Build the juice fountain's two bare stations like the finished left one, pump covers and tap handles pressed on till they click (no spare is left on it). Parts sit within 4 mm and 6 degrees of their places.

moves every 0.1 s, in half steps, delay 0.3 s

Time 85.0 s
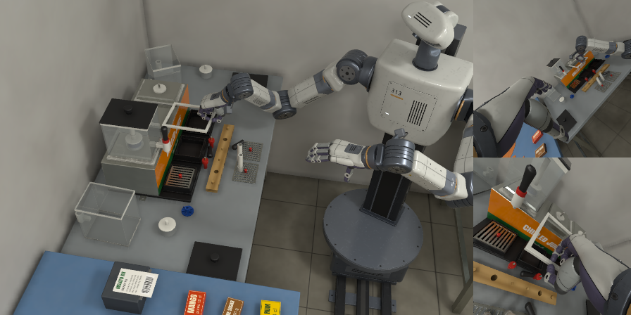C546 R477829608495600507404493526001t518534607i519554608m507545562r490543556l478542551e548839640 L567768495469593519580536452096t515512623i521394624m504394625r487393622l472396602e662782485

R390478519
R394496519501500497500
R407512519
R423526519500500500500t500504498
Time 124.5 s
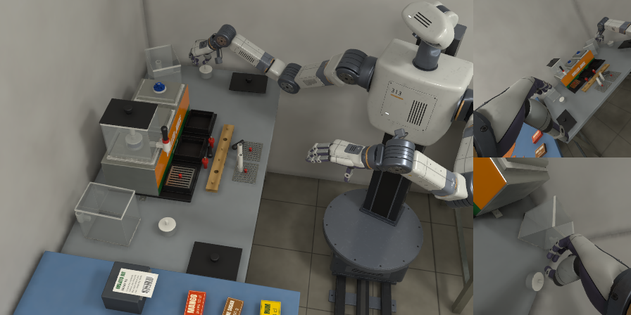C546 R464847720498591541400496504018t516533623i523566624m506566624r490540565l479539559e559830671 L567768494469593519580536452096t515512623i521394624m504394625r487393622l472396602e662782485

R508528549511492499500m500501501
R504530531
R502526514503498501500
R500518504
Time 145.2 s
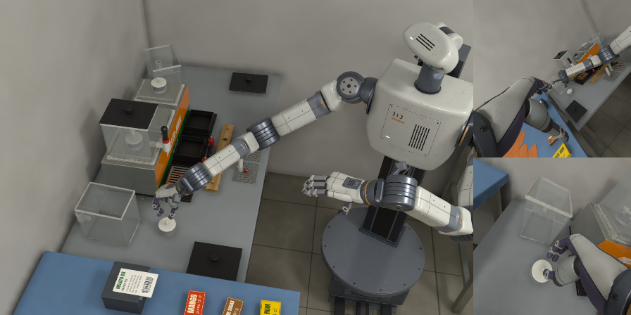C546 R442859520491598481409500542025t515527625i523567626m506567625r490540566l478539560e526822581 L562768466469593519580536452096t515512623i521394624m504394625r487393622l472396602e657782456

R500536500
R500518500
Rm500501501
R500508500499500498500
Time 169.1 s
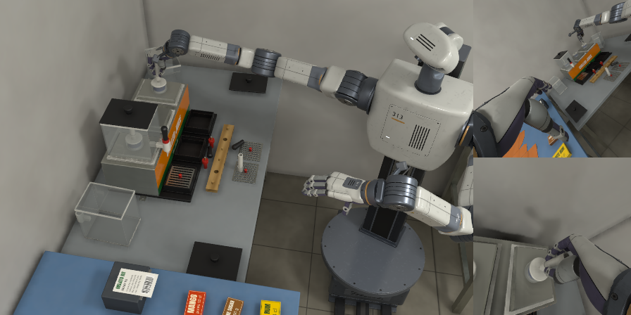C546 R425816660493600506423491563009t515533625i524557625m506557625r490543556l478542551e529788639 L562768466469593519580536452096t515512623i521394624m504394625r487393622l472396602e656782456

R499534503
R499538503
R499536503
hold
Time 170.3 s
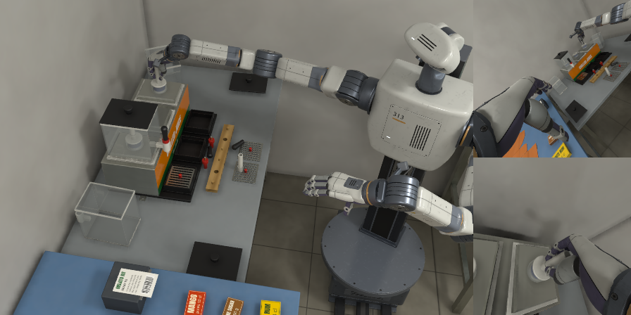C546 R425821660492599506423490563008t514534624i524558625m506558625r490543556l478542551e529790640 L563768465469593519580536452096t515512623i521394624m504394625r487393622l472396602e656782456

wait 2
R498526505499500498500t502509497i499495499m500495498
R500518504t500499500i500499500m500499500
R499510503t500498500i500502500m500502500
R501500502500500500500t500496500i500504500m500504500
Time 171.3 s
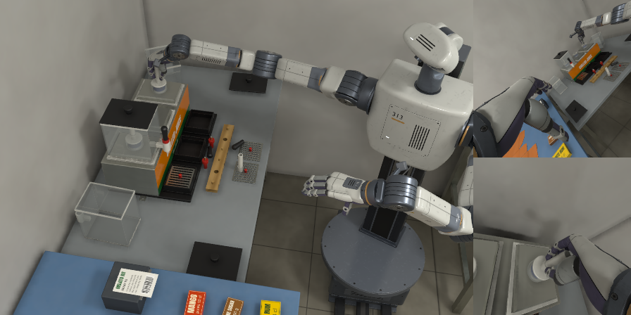C546 R425820660492599507423490563014t513532624i524561625m506561625r490543556l478542551e530791640 L562768466469593519580536452096t515512623i521394624m504394625r487393622l472396602e657782456

R506428495t501501500r500497504l500500503
R512452492i500499500r500499505l500500503
R522476485499496498500l500500502e510508513
R534496479499494498500r500500502
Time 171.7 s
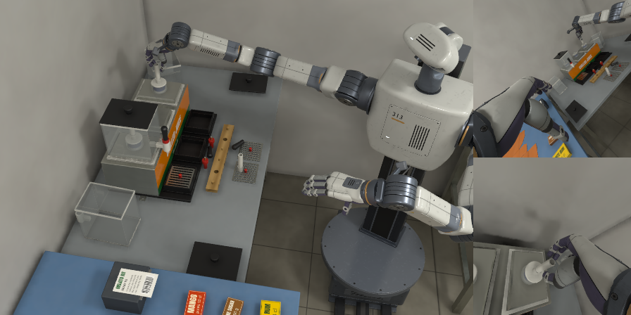C546 R426806660492599506423490563033t514523625i524571625m506571625r490541561l478540556e528787638 L562768466469593519580536452096t515512623i521394624m504394625r487393622l472396602e656782456

R553514468499492498500r500500501
R568530457499492498500l500500501
R583540445499490498500
R589544440498488496500e558574534
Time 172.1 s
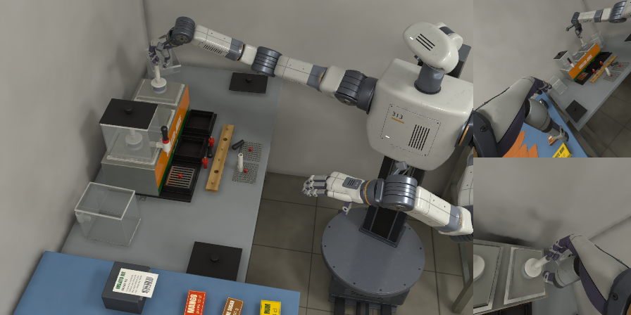C546 R431802656492600506421490561031t515524624i524570625m506570625r490540565l478540558e529788640 L562768466469593519580536452096t515512623i521394624m504394625r487393622l472396602e656782456

R592546441498488496500l501499501e559566532
R592546441498488496500e557558526
R591546439497488495500
R590546438497486495500
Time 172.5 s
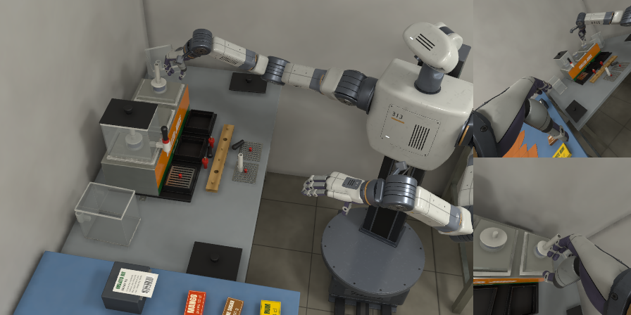C546 R447809646492600505417491555031t515524624i524570625m506570625r490540566l478540559e539803647 L562768466469593519580536452096t515512623i521394624m504394625r487393622l472396602e657782456

R590548438497486495500
R589550436498486496500e555546509
R584552434498486496500e553540508
R580556431497484495500e552538506
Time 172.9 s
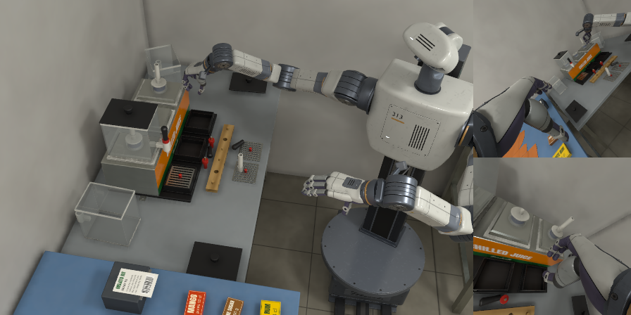C546 R465818634494600504413493548031t515524624i524570625m506570625r490540566l479539560e551815651 L562768466469593519580536452096t515512623i521394624m504394625r487393622l472396602e656782456

R575558429497484495500e547536502
R572560428497484495500e547532500
R570562427497482495500e544530499
R567562426497482495500e539526497
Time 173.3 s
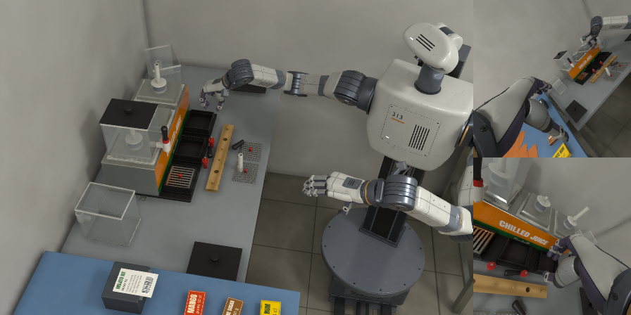C546 R481828621495600503408495539031t515524624i524570625m506570625r490540566l479539560e561824653 L562768466469593519580536452096t515512623i521394624m504394625r487393622l472396602e656782456

R563564424497482495500e536524496
R561562427496484497500e533520495
R553556435496484497500
R543550446498486496500
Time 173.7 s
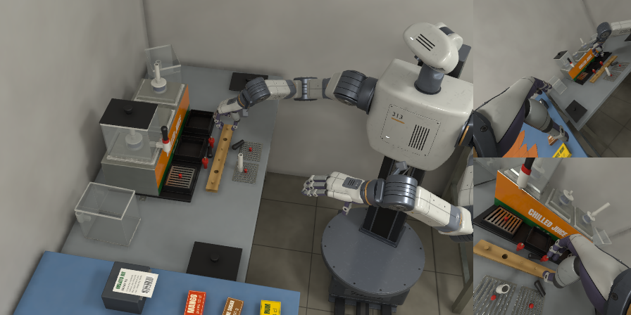C546 R495840606498600502404498528031t515524624i524570625m506570625r490540566l479539560e570829653 L562768466469593519580536452096t515512623i521394624m504394625r487393622l472396602e656782456

R529542464
R517538479499496498500
R507528492
R502516499
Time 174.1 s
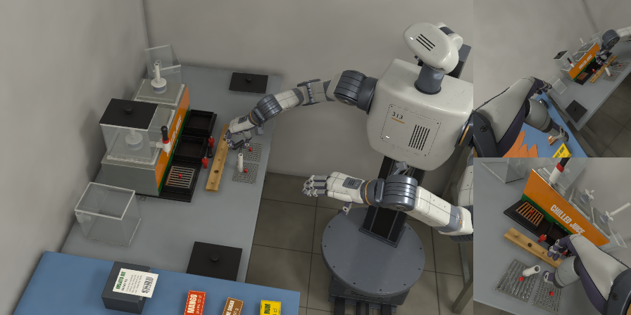C546 R505851594500600501402500518031t515524624i524570625m506570625r490540566l479539560e576833652 L562768466469593519580536452096t515512623i521394624m504394625r487393622l472396602e656782456

hold
R500502500
hold
hold
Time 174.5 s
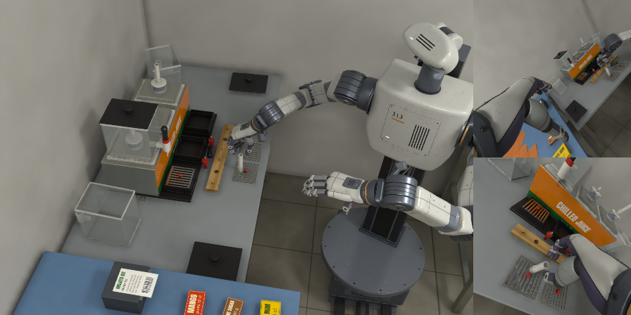C546 R507856592500600500402500518031t515524624i524570625m506570625r490540566l479539560e578834651 L562768466469593519580536452096t515512623i521394624m504394625r487393622l472396602e656782456

hold
Re508514489
Re520544462
Re532568436
R500500500e534572422
Re530568415
Re528562409
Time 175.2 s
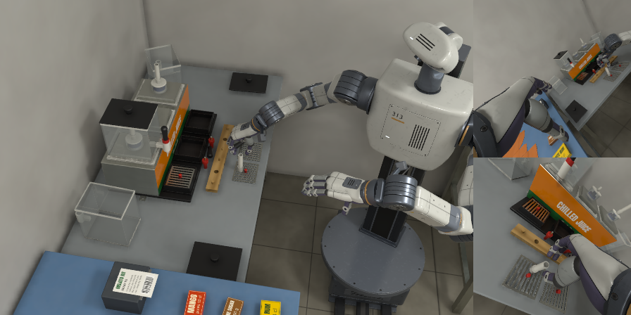C546 R507856592500600500402500518031t515524624i524570625m506570625r490540566l479539560e580838648 L562768466469593519580536452096t515512623i521394624m504394625r487393622l472396602e657782456

Re524556405
Re522548401
Re518538407
hold
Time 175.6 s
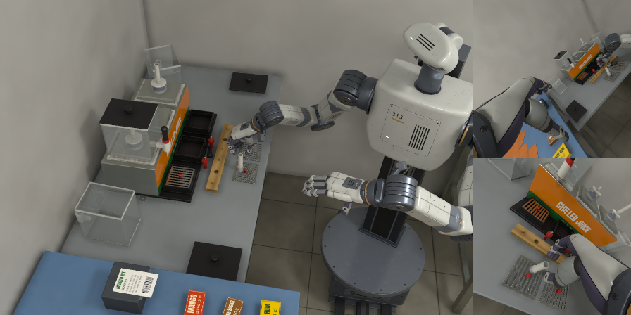C546 R507856592500600500402500518031t515524624i524570625m506570625r490540566l479539560e586851632 L562768466469593519580536452096t515512623i521394624m504394625r487393622l472396602e657782456

hold
hold
hold
hold
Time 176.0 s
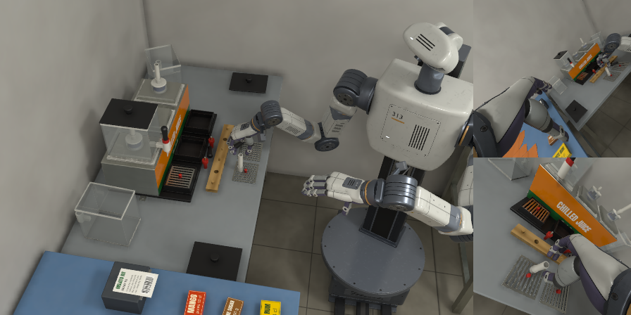C546 R507856592500600500402500518031t515524624i524570625m506570625r490540566l479539560e589859615 L562768465469593519580536452096t515512623i521394624m504394625r487393622l472396602e656782456

R501520497e515498513
R500542496498498501500e530494530
R501558497e536488543
R500562500e533484546
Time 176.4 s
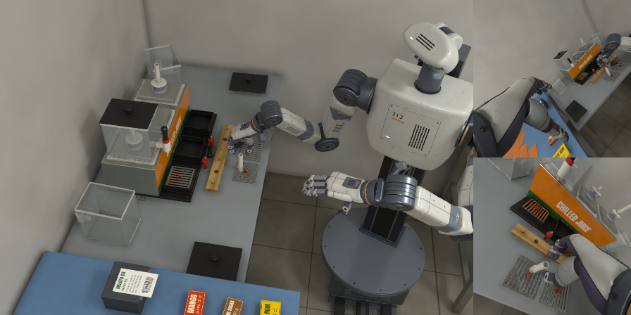C546 R507856592500600500402500518031t515524624i524570625m506570625r490540566l479539560e589859615 L562768466469593519580536452096t515512623i521394624m504394625r487393622l472396602e657782456

R500560500e526482545
R500556500e519482544
R500536500e508484536
R501518502e499486527
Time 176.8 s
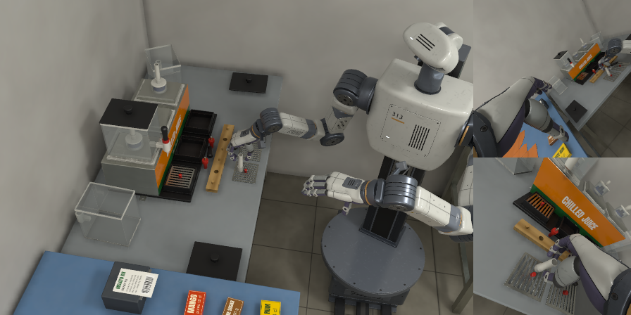C546 R507865592500600499401500517031t515524624i524570625m506570625r490540566l479539560e595857622 L562768466469593519580536452096t515512623i521394624m504394625r487393622l472396602e657782456

Re495488522
Re492488521
R500500500
hold
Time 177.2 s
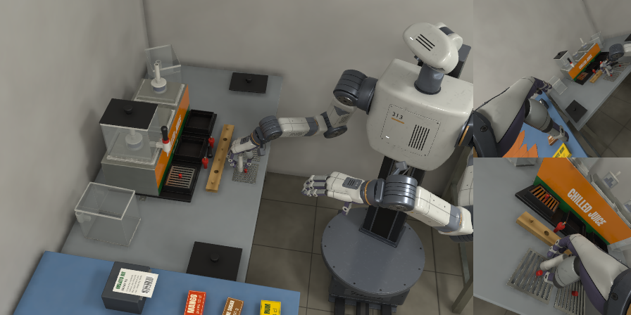C546 R507873592500600499401500517031t515524624i524570625m506570625r490540566l479539560e597854630 L562768466469593519580536452096t515512623i521394624m504394625r487393622l472396602e656782456

hold
Rt500505500i500495500m501495500
hold
Ri500495500m500495500
Rt500504500i500495500m500495500
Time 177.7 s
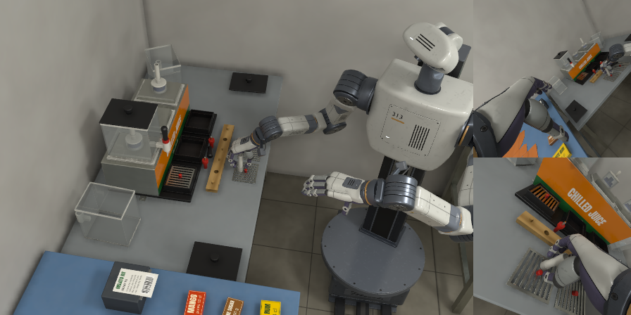C546 R507874592500600499401500517031t515524624i524570625m506570625r490540566l479539560e596852632 L562768466469593519580536452096t515512623i521394624m504394625r487393622l472396602e656782456

Rt500504500i500495500m500495500
Rt500504500i500495500m500495500
Rt500504500i500495500m500495500
Rt500504500i500495500m500495500
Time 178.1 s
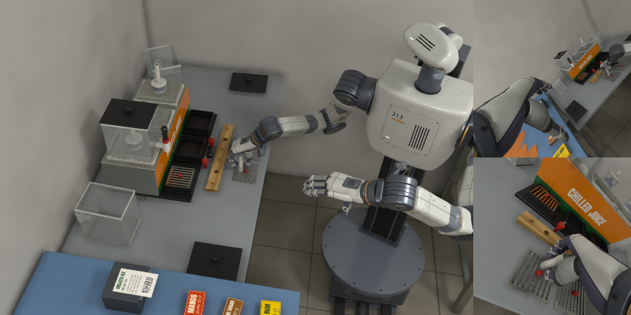C546 R507874592500600499401500517020t515529624i524564625m506565625r490540566l479539560e596852632 L562768466469593519580536452096t515512623i521394624m504394625r487393622l472396602e656782456

Rt500499500i500499500m500495500
Rt500504499i499498499m500498499
Rt501509497i499497498m499497498r500500498l500500498
Rt501514496i499495498m499497497r500500497
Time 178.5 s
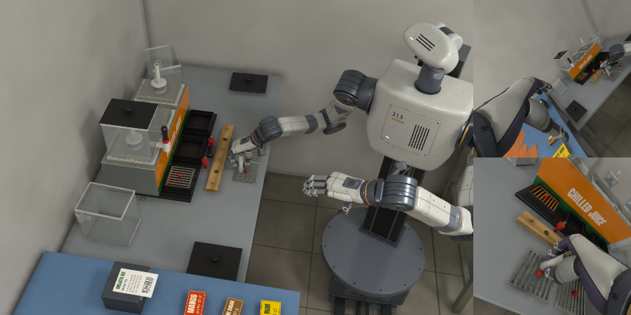C546 R507874592500600499401500517012t515532625i524559626m507559626r490540566l479539560e596852632 L562768466469593519580536452096t515512623i521394624m504394625r487393622l472396602e656782456

R500492500t501510497i500496499l501500497
R500478500i499495499m500496498r500500497
R500466500r500500497l501501497
R500466500t501508498i498493498
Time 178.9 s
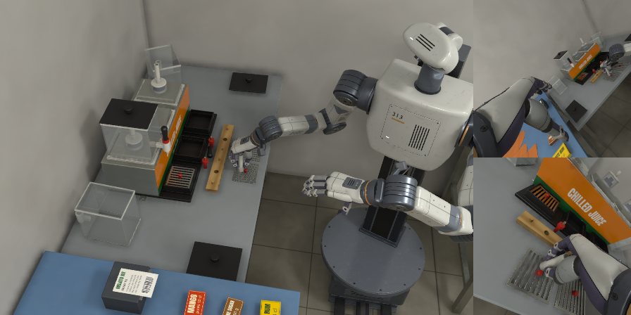C546 R507874592500600499401500517010t515533624i524559625m506558625r490540564l479539558e596852632 L562768466469593519580536452096t515512623i521394624m504394625r487393622l472396602e656782456

R500474500r500500497l500500498
Rt501509498r500500497l500500498
Rt501510497l500500498
Rr499501498l500501498
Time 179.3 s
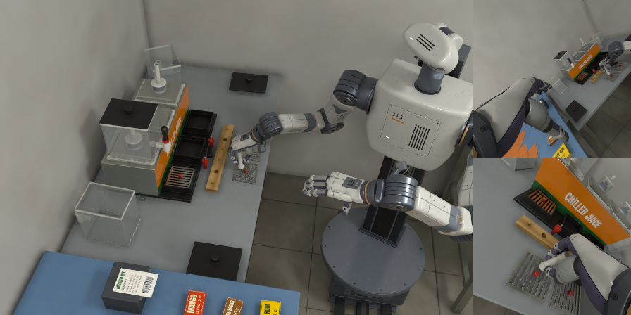C546 R507868592500600499401500517009t515534624i524559626m506558625r491540561l479540555e594852632 L562768466469593519580536452096t515512623i521394624m504394625r487393622l472396602e656782456

Rm500496498l500501498
R498496501t501510497m500495498
R483482506r500501499l500501499
R464466513503502501500t501511497i499493497r500501499
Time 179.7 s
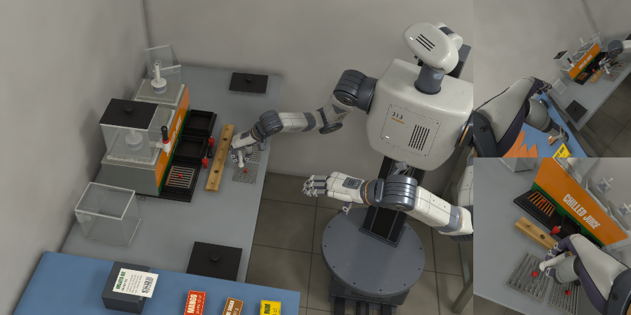C546 R507867592500600499401500517009t515534624i524559626m506558625r491540558l479540553e593852632 L562768466469593519580536452096t515512623i521394624m504394625r487393622l472396602e656782456

R442446523l500501499
R427432528504500503500r500501499e414476510
R416424533i498493498r500502499e403468510
R412424533504500503500t501512496e404462508
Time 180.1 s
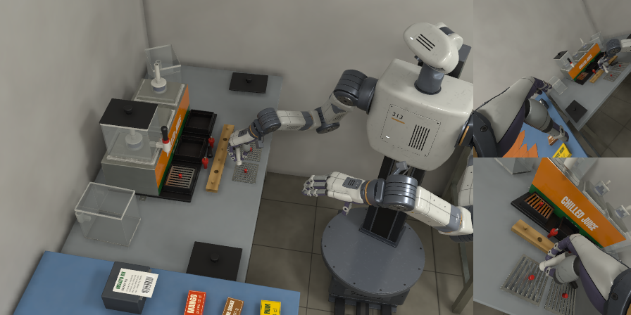C546 R503863593500600500401500517009t515534624i524559626m506558625r490541557l478541551e589851633 L562768466469593519580536452096t515512623i521394624m504394625r487393622l472396602e656782456

R411428531e408460502
R411430531502500504500e414456501
R407432533502500504500e416452500
R404434532504502505500e420446500
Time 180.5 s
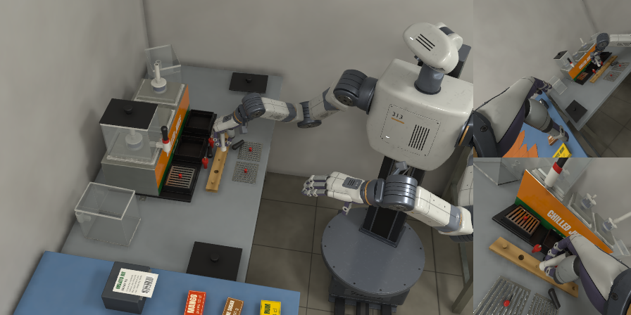C546 R488850599498600502402498517009t515534624i524559626m506558625r490543556l478542551e571846634 L562768466469593519580536452096t515512623i521394624m504394625r487393622l472396602e657782456

R404438530e424440498
R402442531502500504500
R399444530502500504500
R397446531
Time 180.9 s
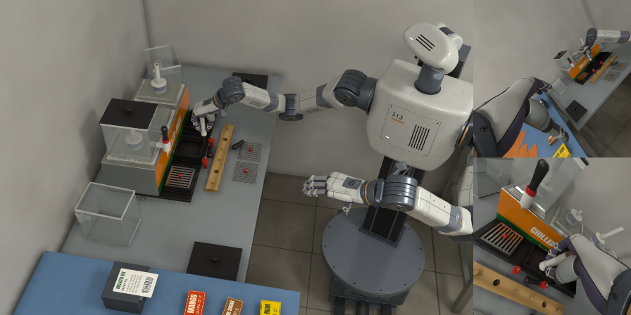C546 R469836606497600503402496517009t515535624i524559626m506558625r490543556l478542551e553836634 L562768466469593519580536452096t515512623i521394624m504394625r487393622l472396602e657782456

R396448529504500503500
R396450529
R396450527503500505500
R400452527t501511497i499491497
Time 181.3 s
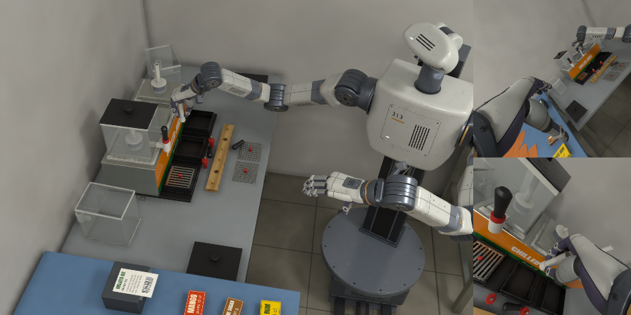C546 R449825612496600505402495518009t515535624i524559626m506558625r490543556l478542551e539823633 L562768466469593519580536452096t515512623i521394624m504394625r487393622l472396602e657782456

R412458524e460392495
R428466521502500504500
R454488515
R475506508
